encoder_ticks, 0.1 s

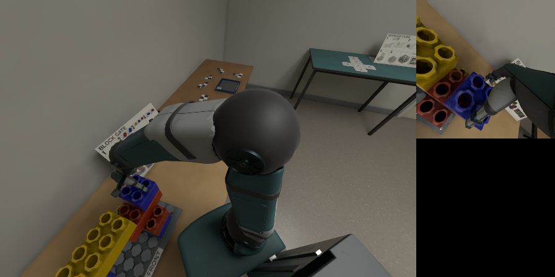R joints -44 4 127 25 -2, 355 301 297, -14 -16 -98, 68 70 -21, 96, tips 15 -12 123, 21 105 124, 4 107 125. Torso joints 627. Base. Camera 11 141 856, 60 -27 -75, -41 -91 0
1551,2091,3488,2331,2022,96,15,-12,123,21,105,124,4,107,125,627,0,0,2048

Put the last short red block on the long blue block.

1542,2058,3445,2409,2062,96,15,-13,124,21,105,124,4,107,126,627,0,0,2048
